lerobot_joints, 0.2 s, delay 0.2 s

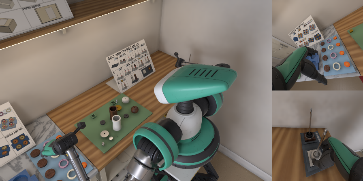R joints 55 87 -64 89 45 -81 139, 427 -670 52, 37 -20 -91, -50 -86 -1, 20, tips 15 22 124, 15 69 125, 7 45 63, -10 43 56, -22 42 51. L joints -4 55 56 126 64 -108 16, 342 480 239, 0 0 -100, -96 -26 0, 96, tips 15 12 123, 21 -106 124, 4 -106 125, -13 -107 122, -28 -104 102. Torso joints 264. Base. Camera -231 600 1037, 52 -55 -65, -73 -69 0
{"right_j1.pos": 55.1, "right_j2.pos": 87.2, "right_j3.pos": -63.8, "right_j4.pos": 88.7, "right_j5.pos": 44.8, "right_j6.pos": -80.9, "right_j7.pos": 139.2, "right_grip.pos": 21, "right_thumb_x.pos": 15.3, "right_thumb_y.pos": 21.9, "right_thumb_z.pos": 123.9, "right_index_x.pos": 14.9, "right_index_y.pos": 68.8, "right_index_z.pos": 125.0, "right_middle_x.pos": 6.7, "right_middle_y.pos": 45.1, "right_middle_z.pos": 62.9, "right_ring_x.pos": -10.4, "right_ring_y.pos": 43.0, "right_ring_z.pos": 55.7, "right_little_x.pos": -22.2, "right_little_y.pos": 42.0, "right_little_z.pos": 51.0, "left_j1.pos": -3.7, "left_j2.pos": 55.2, "left_j3.pos": 55.5, "left_j4.pos": 126.3, "left_j5.pos": 63.5, "left_j6.pos": -107.7, "left_j7.pos": 16.1, "left_grip.pos": 100, "left_thumb_x.pos": 15.1, "left_thumb_y.pos": 12.0, "left_thumb_z.pos": 123.1, "left_index_x.pos": 21.1, "left_index_y.pos": -105.7, "left_index_z.pos": 124.2, "left_middle_x.pos": 4.0, "left_middle_y.pos": -106.2, "left_middle_z.pos": 125.3, "left_ring_x.pos": -12.5, "left_ring_y.pos": -106.9, "left_ring_z.pos": 121.5, "left_little_x.pos": -28.1, "left_little_y.pos": -104.4, "left_little_z.pos": 102.2, "t1.pos": 264.4, "forward.pos": 0.0, "left.pos": 0.0, "turn_left.pos": 0.0}

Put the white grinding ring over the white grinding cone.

{"right_j1.pos": 55.1, "right_j2.pos": 86.9, "right_j3.pos": -63.8, "right_j4.pos": 88.4, "right_j5.pos": 44.8, "right_j6.pos": -80.7, "right_j7.pos": 139.1, "right_grip.pos": 22, "right_thumb_x.pos": 15.3, "right_thumb_y.pos": 21.0, "right_thumb_z.pos": 123.9, "right_index_x.pos": 14.8, "right_index_y.pos": 70.2, "right_index_z.pos": 125.0, "right_middle_x.pos": 6.7, "right_middle_y.pos": 45.1, "right_middle_z.pos": 62.9, "right_ring_x.pos": -10.6, "right_ring_y.pos": 43.3, "right_ring_z.pos": 55.4, "right_little_x.pos": -21.6, "right_little_y.pos": 41.6, "right_little_z.pos": 51.0, "left_j1.pos": -3.7, "left_j2.pos": 55.3, "left_j3.pos": 55.4, "left_j4.pos": 126.3, "left_j5.pos": 63.5, "left_j6.pos": -107.7, "left_j7.pos": 16.2, "left_grip.pos": 100, "left_thumb_x.pos": 15.0, "left_thumb_y.pos": 12.0, "left_thumb_z.pos": 123.1, "left_index_x.pos": 21.1, "left_index_y.pos": -105.7, "left_index_z.pos": 124.2, "left_middle_x.pos": 4.0, "left_middle_y.pos": -106.2, "left_middle_z.pos": 125.3, "left_ring_x.pos": -12.6, "left_ring_y.pos": -106.9, "left_ring_z.pos": 121.5, "left_little_x.pos": -28.2, "left_little_y.pos": -104.4, "left_little_z.pos": 102.2, "t1.pos": 264.3, "forward.pos": 0.0, "left.pos": 0.0, "turn_left.pos": 0.0}
